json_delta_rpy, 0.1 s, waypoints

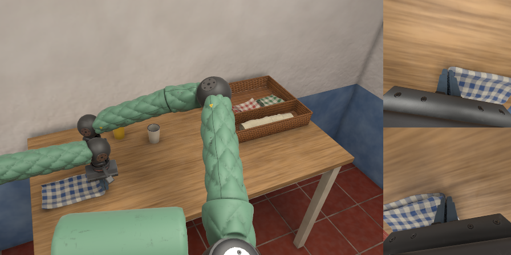R 801 -98 46, -5 1 -100, -15 -99 0, 2. L 678 -92 45, 6 0 -100, 14 99 1, 3. Base. Camera -189 37 1019, 67 -40 -63, -48 -87 4

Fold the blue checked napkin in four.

{"right": {"position": {"x": 3.1, "y": 26.0, "z": 25.9}, "rotation": {"roll": -3.5, "pitch": 1.0, "yaw": -0.3}}, "left": {"position": {"x": 3.9, "y": 26.8, "z": 26.5}, "rotation": {"roll": -3.7, "pitch": 0.5, "yaw": 0.4}, "grip": 0.00}, "base": {"forward": 0.1, "left": 0.4, "turn_left": 0.0}}
